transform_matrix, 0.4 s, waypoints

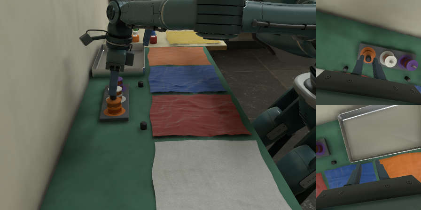R 477 -280 113, 25 0 -97, 1 -100 0, 40. L 572 101 86, 18 1 -98, 1 -100 -1, 26. Base. Camera 476 939 449, -3 -89 -45, -100 4 -1
right matrix: 0.967 0.006 0.255 0.477 0.005 -1.000 0.004 -0.280 0.255 -0.003 -0.967 0.113; gripper: 0.040
left matrix: 0.984 0.007 0.180 0.572 0.005 -1.000 0.010 0.101 0.180 -0.009 -0.984 0.086; gripper: 0.026
base: 0.000 0.000 0.000

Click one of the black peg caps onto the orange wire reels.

left matrix: 1.000 0.005 0.006 0.573 0.005 -1.000 0.001 0.101 0.006 -0.001 -1.000 0.091; gripper: 0.000
